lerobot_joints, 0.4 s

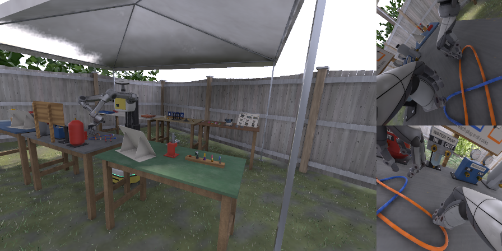R joints 80 33 -116 114 -152 74 -27, 487 -112 21, 6 19 -98, 91 -41 -2, 0, tips 17 43 135, 25 50 134, 7 53 135, -11 47 60. L joints 98 26 -130 84 -143 -11 -132, 593 4 73, 19 -4 -98, 1 100 -4, 24, tips 15 -30 134, 26 -70 135, 6 -71 135, -11 -43 72. Torso joints 835. Base. Camera 1855 1883 586, -90 -40 -19, -41 91 4
{"right_j1.pos": 79.8, "right_j2.pos": 32.7, "right_j3.pos": -116.3, "right_j4.pos": 114.1, "right_j5.pos": -152.3, "right_j6.pos": 74.2, "right_j7.pos": -27.5, "right_grip.pos": 0, "right_thumb_x.pos": 17.2, "right_thumb_y.pos": 43.0, "right_thumb_z.pos": 135.2, "right_index_x.pos": 25.2, "right_index_y.pos": 50.1, "right_index_z.pos": 134.3, "right_middle_x.pos": 6.6, "right_middle_y.pos": 53.3, "right_middle_z.pos": 135.0, "right_ring_x.pos": -10.7, "right_ring_y.pos": 47.1, "right_ring_z.pos": 60.0, "left_j1.pos": 98.0, "left_j2.pos": 25.5, "left_j3.pos": -130.0, "left_j4.pos": 84.0, "left_j5.pos": -142.9, "left_j6.pos": -10.7, "left_j7.pos": -131.9, "left_grip.pos": 23, "left_thumb_x.pos": 15.2, "left_thumb_y.pos": -30.4, "left_thumb_z.pos": 134.1, "left_index_x.pos": 25.7, "left_index_y.pos": -70.2, "left_index_z.pos": 135.1, "left_middle_x.pos": 6.4, "left_middle_y.pos": -70.6, "left_middle_z.pos": 135.0, "left_ring_x.pos": -10.8, "left_ring_y.pos": -43.4, "left_ring_z.pos": 71.6, "t1.pos": 834.9, "forward.pos": 0.0, "left.pos": 0.0, "turn_left.pos": 0.0}

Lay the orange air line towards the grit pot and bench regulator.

{"right_j1.pos": 79.7, "right_j2.pos": 32.7, "right_j3.pos": -116.3, "right_j4.pos": 114.1, "right_j5.pos": -152.3, "right_j6.pos": 74.2, "right_j7.pos": -27.5, "right_grip.pos": 0, "right_thumb_x.pos": 18.9, "right_thumb_y.pos": 55.1, "right_thumb_z.pos": 130.5, "right_index_x.pos": 23.9, "right_index_y.pos": 46.8, "right_index_z.pos": 132.9, "right_middle_x.pos": 5.9, "right_middle_y.pos": 50.7, "right_middle_z.pos": 133.6, "right_ring_x.pos": -10.6, "right_ring_y.pos": 47.2, "right_ring_z.pos": 60.0, "left_j1.pos": 92.3, "left_j2.pos": 23.1, "left_j3.pos": -128.8, "left_j4.pos": 78.2, "left_j5.pos": -143.3, "left_j6.pos": -8.4, "left_j7.pos": -132.3, "left_grip.pos": 23, "left_thumb_x.pos": 15.6, "left_thumb_y.pos": -30.2, "left_thumb_z.pos": 133.9, "left_index_x.pos": 25.7, "left_index_y.pos": -70.7, "left_index_z.pos": 135.2, "left_middle_x.pos": 6.4, "left_middle_y.pos": -70.7, "left_middle_z.pos": 134.9, "left_ring_x.pos": -11.0, "left_ring_y.pos": -43.4, "left_ring_z.pos": 72.0, "t1.pos": 835.0, "forward.pos": 0.0, "left.pos": 0.0, "turn_left.pos": 0.0}
